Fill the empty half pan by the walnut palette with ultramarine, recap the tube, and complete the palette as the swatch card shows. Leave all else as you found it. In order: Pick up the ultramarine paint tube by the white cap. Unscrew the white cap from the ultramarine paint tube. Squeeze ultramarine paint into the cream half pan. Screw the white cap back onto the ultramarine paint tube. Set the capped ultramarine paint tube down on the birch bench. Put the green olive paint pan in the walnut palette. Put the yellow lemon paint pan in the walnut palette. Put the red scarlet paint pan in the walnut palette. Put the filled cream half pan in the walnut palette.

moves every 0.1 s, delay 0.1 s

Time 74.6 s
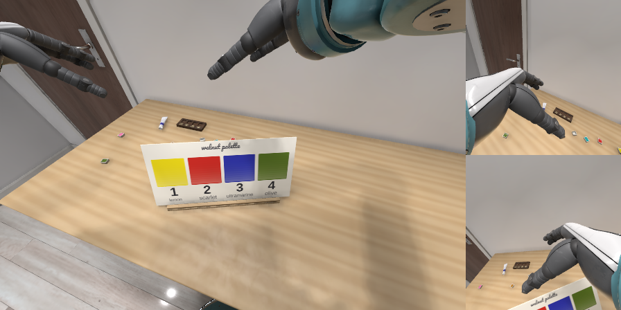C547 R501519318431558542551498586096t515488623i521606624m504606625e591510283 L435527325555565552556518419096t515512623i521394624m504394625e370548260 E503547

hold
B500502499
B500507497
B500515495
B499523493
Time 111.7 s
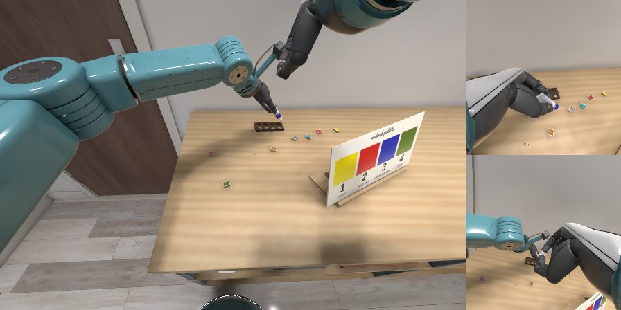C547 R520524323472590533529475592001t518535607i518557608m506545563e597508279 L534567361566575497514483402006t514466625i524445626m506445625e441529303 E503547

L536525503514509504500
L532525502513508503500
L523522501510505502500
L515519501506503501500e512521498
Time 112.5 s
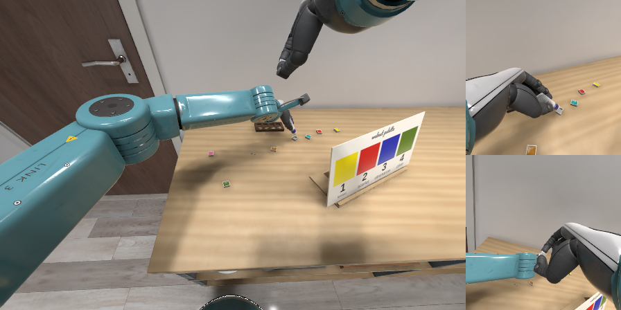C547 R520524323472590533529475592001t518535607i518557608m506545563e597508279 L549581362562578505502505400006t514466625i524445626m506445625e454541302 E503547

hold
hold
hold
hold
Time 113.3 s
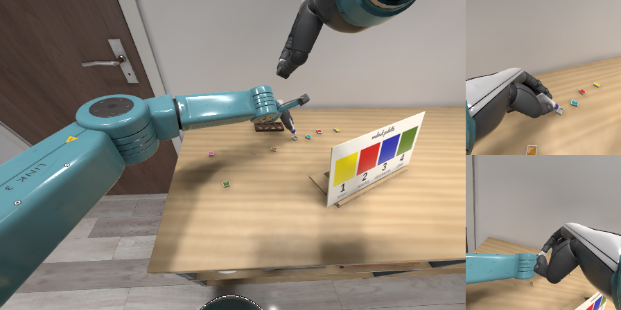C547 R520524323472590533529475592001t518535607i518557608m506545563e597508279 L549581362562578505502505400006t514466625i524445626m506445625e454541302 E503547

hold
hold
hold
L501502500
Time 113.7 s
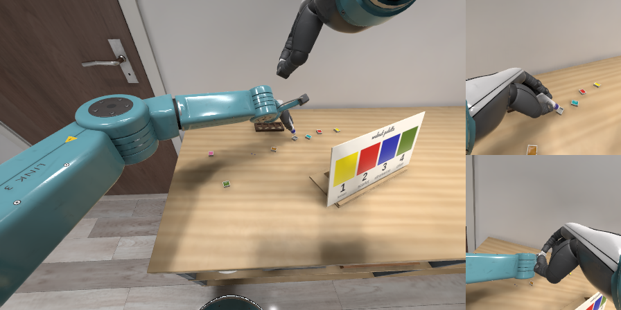C547 R520524323472590533529475592001t518535607i518557608m506545563e597508279 L549581362562578505502505400006t514466625i524445626m506445625e453541302 E503547

L502504501e502507499
L503506501e503511498
L503508502e504511498
L503507502
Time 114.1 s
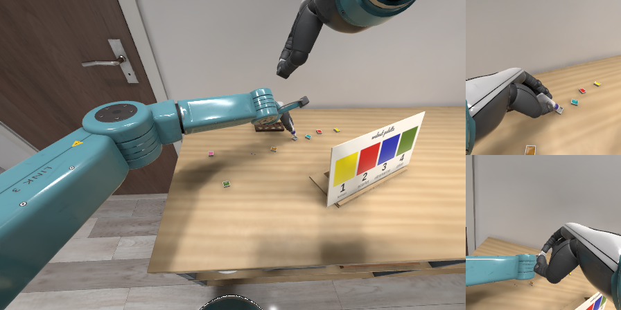C547 R520524323472590533529475592001t518535607i518557608m506545563e597508279 L550584362562578505502504400006t514466625i524445626m506445625e455544302 E503547

L503505501
L501502501
hold
hold
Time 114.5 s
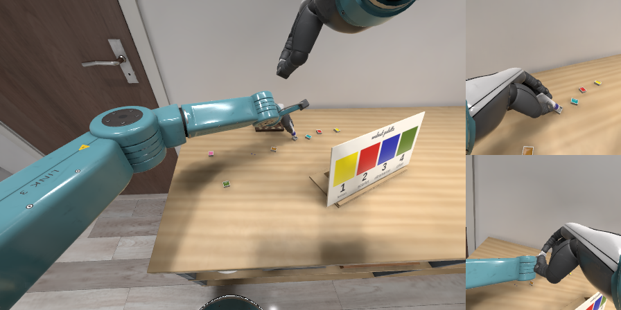C547 R520524323472590533529475592001t518535607i518557608m506545563e597508279 L550585363562578505502504400006t514466625i524445626m506445625e456545302 E503547

hold
hold
hold
hold
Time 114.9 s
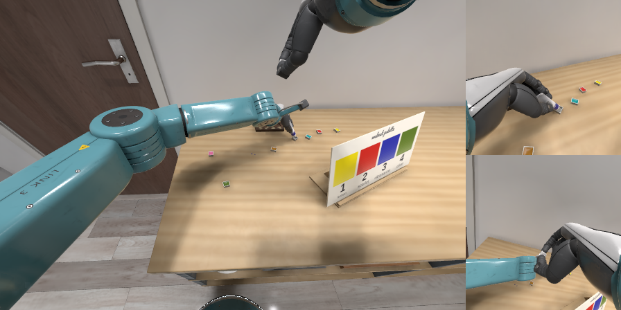C547 R520524323472590533529475592001t518535607i518557608m506545563e597508279 L550585363562578505502504400006t514466625i524445626m506445625e456545302 E503547

hold
hold
Lt503490497i498505498m500503498
Lt504482494i497509497m500507497
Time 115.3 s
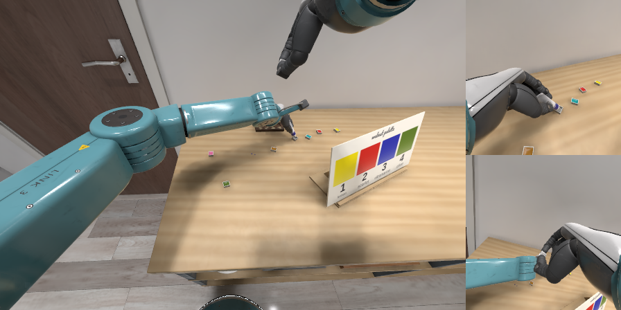C547 R520524323472590533529475592001t518535607i518557608m506545563e597508279 L550585363562578505502504400006t515466625i524445626m506445625e456545302 E503547

Lt505474489i496514494m499511494
Lt504474489
Li497516494m499511495
Lt504476490i497516493
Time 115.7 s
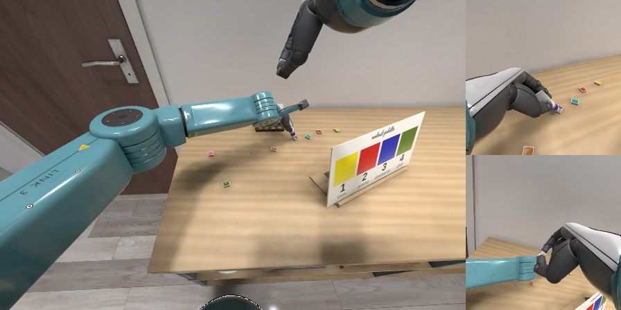C547 R520524323472590533529475592001t518535607i518557608m506545563e597508279 L550585363562578505502504400003t515463624i523444626m505446625e456545302 E503547

hold
hold
hold
hold
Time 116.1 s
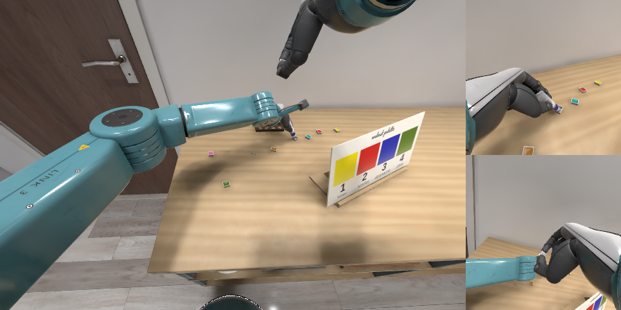C547 R520524323472590533529475592001t518535607i518557608m506545563e597508279 L550585363562578505502504400002t515463624i523445626m505448625e456545302 E503547

hold
hold
hold
hold
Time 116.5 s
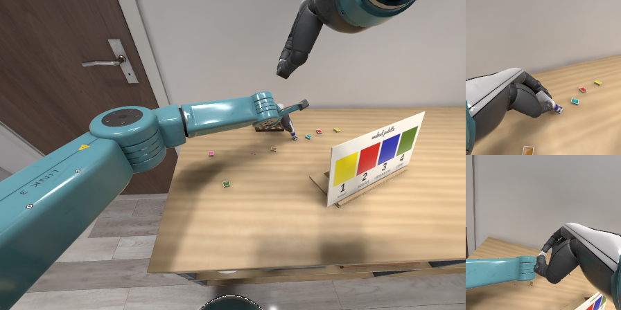C547 R520524323472590533529475592001t518535607i518557608m506545563e597508279 L550585363562578505502504400002t515463624i523445626m505448625e456545302 E503547

hold
hold
Lt503477490m500508496
hold
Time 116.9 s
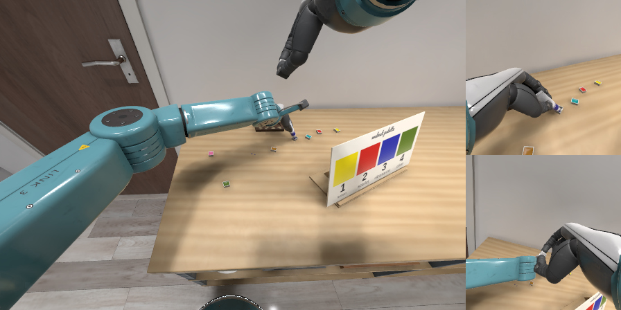C547 R520524323472590533529475592001t518535607i518557608m506545563e597508279 L550585363562578505502504400001t515463624i522445626m505448625e456545302 E503547

hold
hold
hold
hold
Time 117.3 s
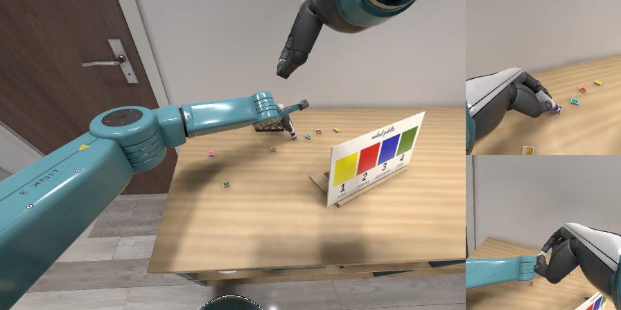C547 R520524323472590533529475592001t518535607i518557608m506545563e597508279 L550585363562578505502504400001t515462623i522446626m505448625e456545302 E503547

hold
hold
Lt502478491i498516493
hold
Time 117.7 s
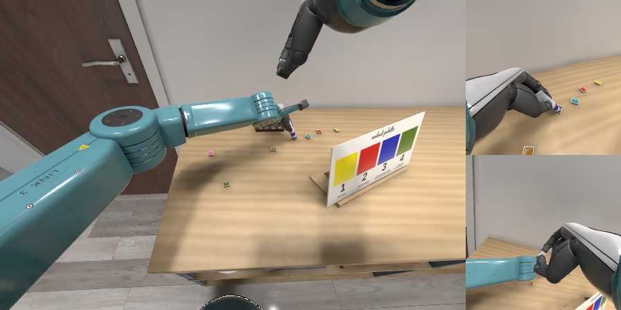C547 R520524323472590533529475592001t518535607i518557608m506545563e597508279 L550585363562578505502504400000t515462623i522446625m505448625e456545302 E503547

hold
Li495513494
Rt500514492i504483487
hold
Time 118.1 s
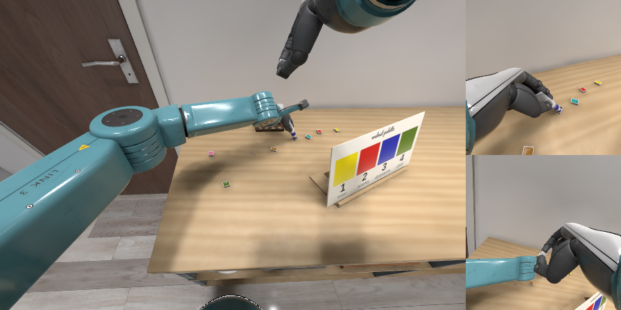C547 R520524323472590533529475592001t518535607i518557608m506545563e597508279 L550585363562578505502504400000t514462623i524448625m505447625e456545302 E503547

hold
hold
hold
hold
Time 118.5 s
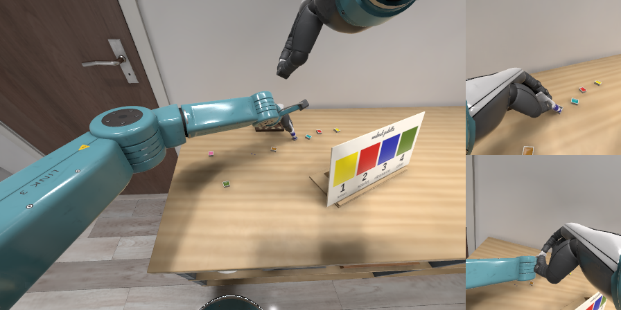C547 R520524323472590533529475592001t518535606i518557608m506545563e597508279 L550585363562578505502504400000t514462623i523447625m505447625e456545302 E503547

hold
hold
hold
hold
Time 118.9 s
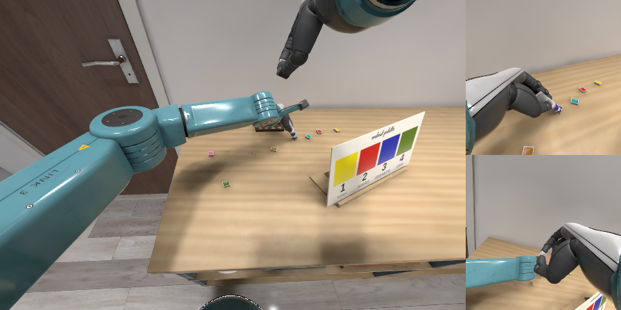C547 R520524323472590533529475592001t518535606i518557608m506545563e597508279 L550585363562578505502504400000t514462623i523448625m505447625e456545302 E503547

hold
hold
Rt502516490i503484490
hold
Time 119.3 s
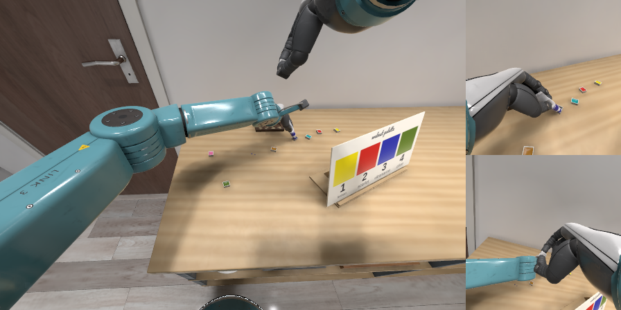C547 R520524323472590533529475592001t518535606i519557608m506545563e597508279 L550585363562578505502504400000t514462623i523448625m505448625e456545302 E503547

hold
Lt503482493i498512494m500507496
Lt503488496i498510496m501504498
Lt502492498i498507497m501502499
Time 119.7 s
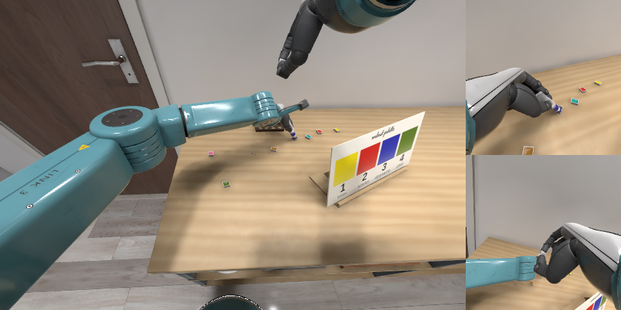C547 R520524323472590533529475592001t518535606i519557608m506545563e597508279 L550585363562578505502504400000t514462623i524448625m506447625e456545302 E503547

Lt502494499i498505498m501501500
Lt501496499i499504498m500500499
Lt501496499i500503499m500500499
Lt502497499i500502499
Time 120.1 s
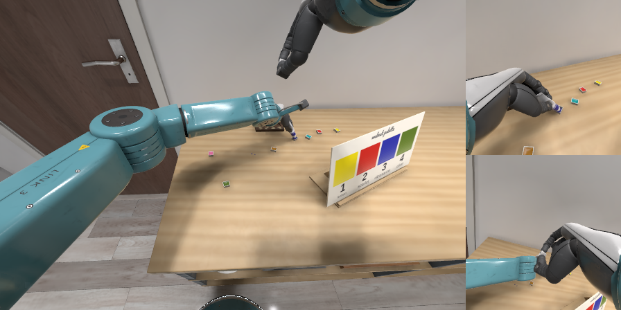C547 R520524323472590533529475592001t518535606i519557608m506545563e597508279 L550585363562578505502504400001t514463624i524447625m507446625e456545302 E503547

Lt502498499m500501500
hold
Lt501499500i499502500
hold
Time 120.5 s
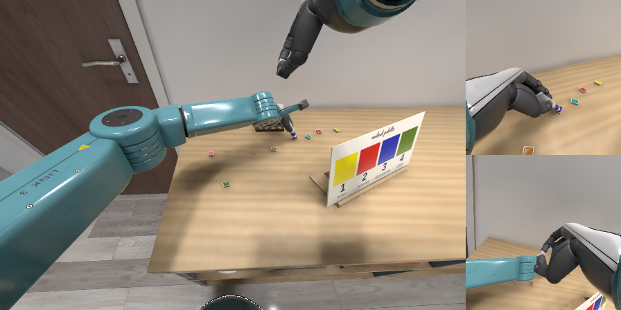C547 R520524323472590533529475592001t518535606i519557608m506545563e597508279 L550585363562578505502504400002t515464624i524447625m507446625e456545302 E503547

hold
hold
Li500501499
hold
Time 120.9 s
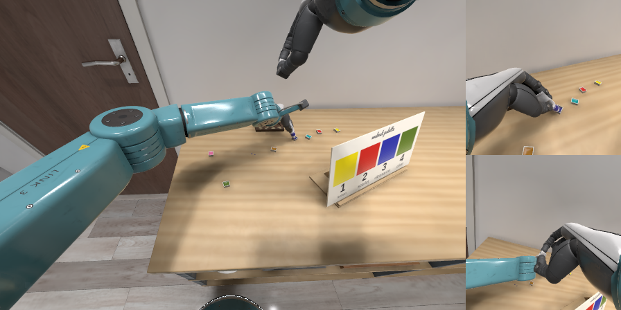C547 R520524323472590533529475592001t518535606i519557608m506545563e597508279 L550585363562578505502504400003t515464624i523447626m507446625e456545302 E503547

hold
hold
hold
hold
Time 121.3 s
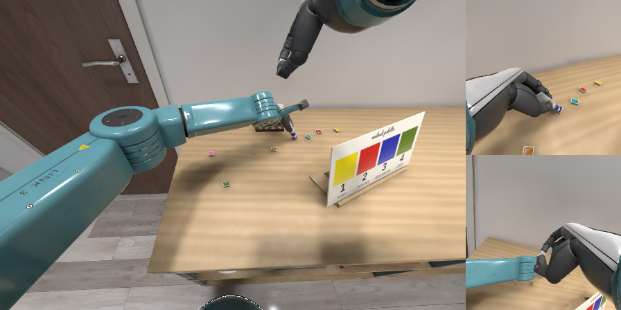C547 R520524323472590533529475592001t518535606i519557608m506545563e597508279 L550585363562578505502504400003t515464624i524446625m507446625e456545302 E503547

hold
L501499501
L502499502
L503498503
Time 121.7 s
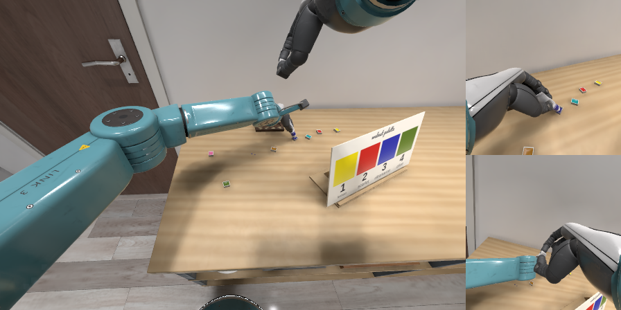C547 R520524323472590533529475592001t518535606i519557608m506545563e597508279 L551585363562578505502505400003t515464624i524446625m507446625e456545302 E503547

L503499503
L502499502
hold
hold
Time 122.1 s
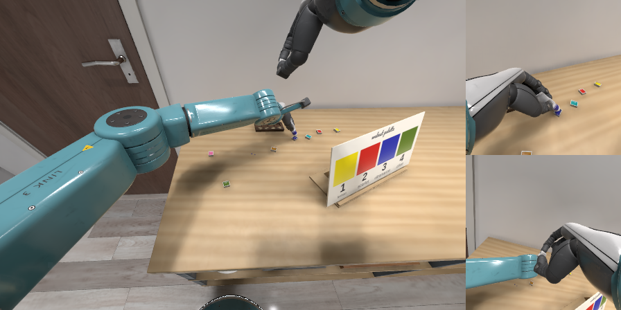C547 R520524323472590533529475592001t518535606i519557608m506545563e597508279 L551584364562578505502504400003t515464624i524446625m507446625e458545301 E503547

L500500500
hold
hold
hold
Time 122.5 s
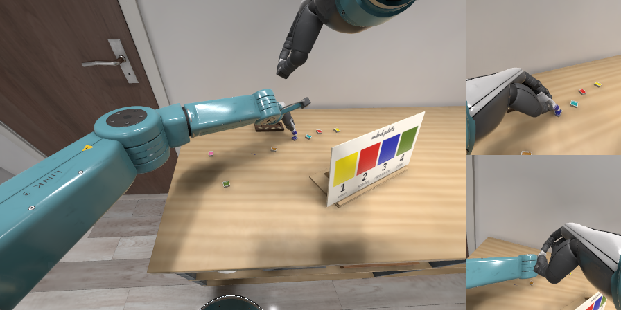C547 R520524323472590533529475592001t518535606i519557608m506545563e597508279 L551584364562578505502504400003t515464624i524446625m507446625e458545301 E503547

L500499500
L500497500
L500494500
L500491500
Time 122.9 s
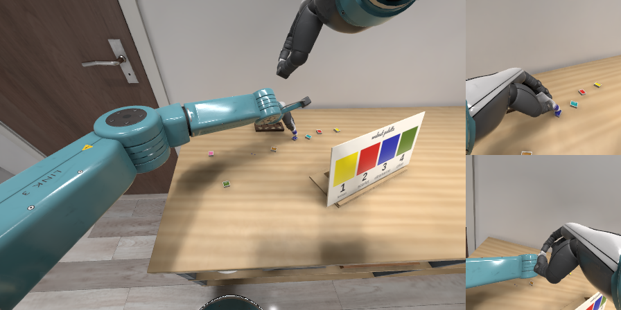C547 R520524323472590533529475592001t518535606i519557608m506545563e597508279 L552583364562578505502504400003t515464624i524446625m507446625e458544301 E503547

L498488499499500499500
L496485498497499499500
L492483494494498499500
L488481491491497498500
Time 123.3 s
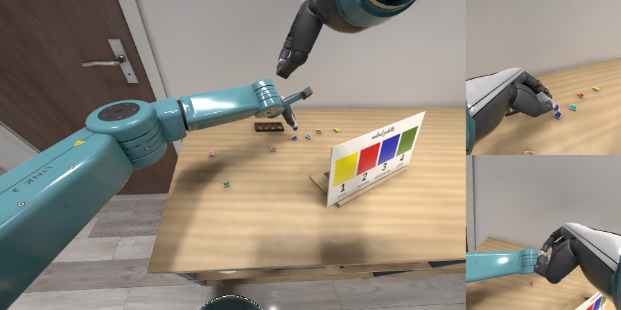C547 R520524323472590533529475592001t518535606i519557608m506545563e597508279 L550577362563577502503500400003t515464624i524446625m507446625e456541302 E503547

L483479488487496496500
L480479486484495495500
L479478486483495496500e478487502
L479478486483496496500e480487501
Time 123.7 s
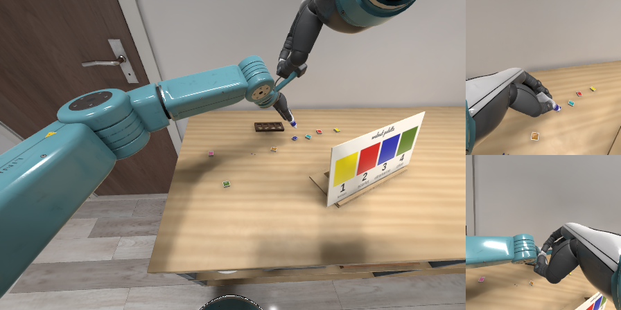C547 R520524323472590533529475592001t518535606i519557608m506545563e597508279 L542568357568573491510479403003t515464624i524446625m507446625e447537303 E503547

L479479486482496495500e481490501
L479480486482495495500
L479480487482495496500
L480480488482496496500
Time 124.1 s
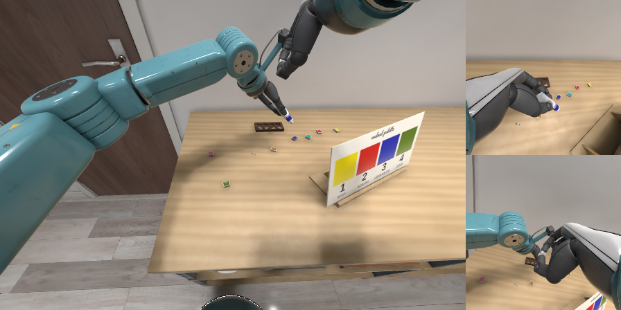C547 R520524323472590533529475592001t518535606i519557608m506545563e597509279 L533559351574564479514454412003t515464624i524446625m507446625e439534304 E503547

L481480488482496496500
L481481488482496496500
L481481489482497496500
L481482489482497496500
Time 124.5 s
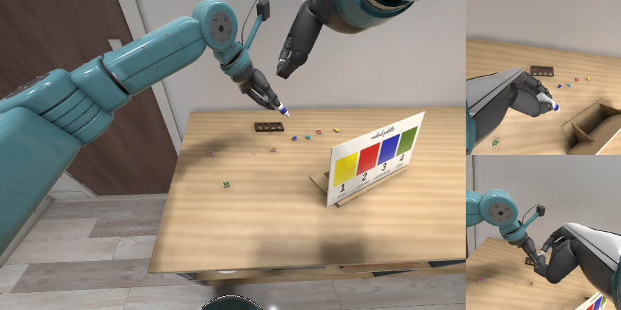C547 R520524323472590533529475592001t518535606i519557608m506545563e597508279 L526552346578554469516435426003t515464624i524446625m507446625e434532304 E503547

L482483490482497496500
L482483490482496496500
L482483490482496496500
L483484490482497496500
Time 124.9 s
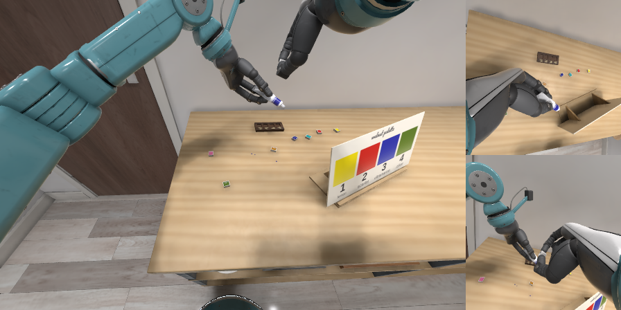C547 R520524323472590533529475592001t518535606i519557608m506545563e597508279 L519543341583540461515417446003t515464624i524446625m507446625e430531303 E503547

L483485491482497497500
L484485492482497497500
L484484492482497497500e493496498
L484485492482497497500
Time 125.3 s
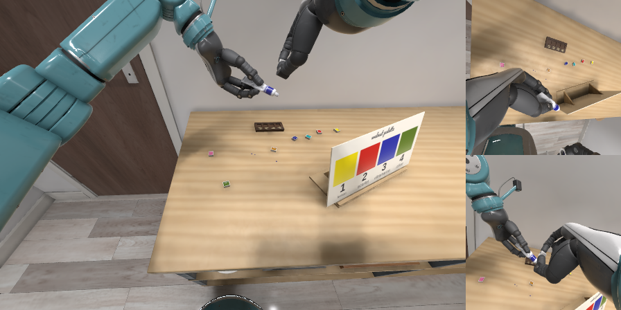C547 R520524323472590533529475592001t518535606i519557608m506545563e597508279 L511535337587523457512404474003t515464624i524446625m507446625e426531302 E503547

L484485492482497497500
L486486492482498497500
L486486493482498497500
L486487493482497497500
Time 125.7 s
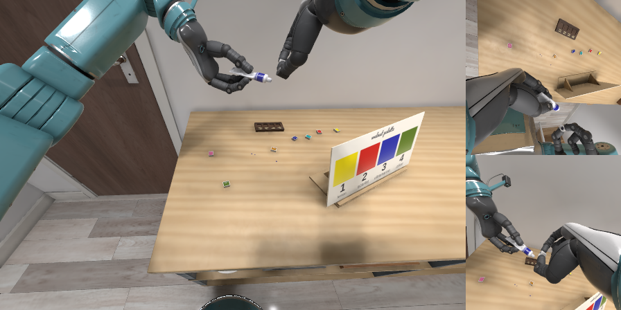C547 R520524323472590533529475592001t518535606i519557608m506545563e597509279 L505528333590508457509400501003t515464624i524446625m507446625e424531302 E503547

L488488494483497497500
L492489494485498498500
L499491494489499499500
L504495493493499499500
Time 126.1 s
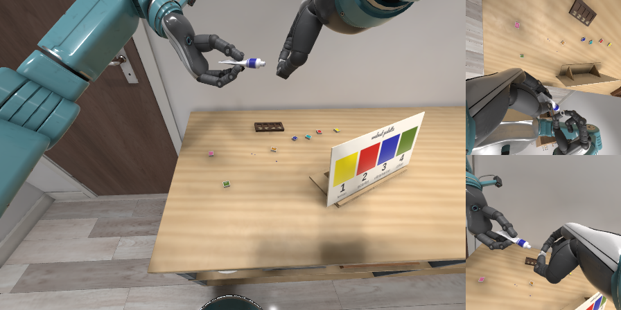C547 R520524323472590533529475592001t518535606i519557608m506545563e597509279 L501523331591496460505403522003t515464624i524446625m507446625e422532302 E503547

L508497494
L509499496
L508499497
L505500498
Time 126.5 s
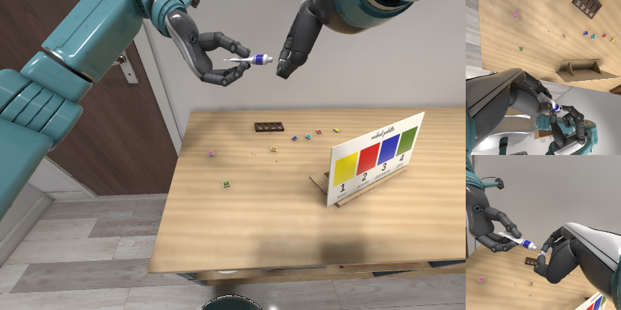C547 R520524323472590533529475592001t518535606i519557608m506545563e597508279 L504522329592494460505403525003t515464624i524446625m507446625e423532302 E503547

hold
hold
hold
hold
